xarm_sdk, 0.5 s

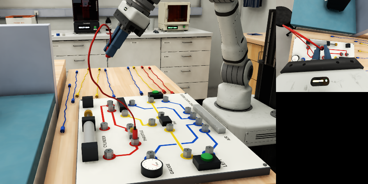R 638 364 283, 55 -10 -83, 14 -97 21, 12. Base. Camera 701 1074 402, -18 -93 -31, -98 19 0
arm.set_servo_cartesian([638.1, 363.9, 283.2, 165.6, -31.5, 15.6])
arm.set_gripper_position(95)
base.move(0.0, 0.0, 0.0)

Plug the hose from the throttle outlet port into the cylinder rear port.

arm.set_servo_cartesian([652.1, 445.2, 227.9, 182.2, -31.7, -7.3])
arm.set_gripper_position(0)
base.move(0.1, 0.0, 0.0)
